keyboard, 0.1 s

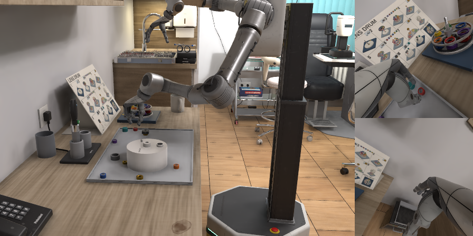R -118 195 2149, 0 100 0, -96 0 27, 104, tips 9 -10 133, 25 112 135, 7 113 135, -11 113 131. L -197 522 1603, 0 100 0, 90 0 -44, 16, tips 15 -28 134, 17 -74 136, 7 -47 80, -11 -43 71. Base. Camera 574, 0 30 95, 100 -1 0

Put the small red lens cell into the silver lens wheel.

L> f6 w2 x1
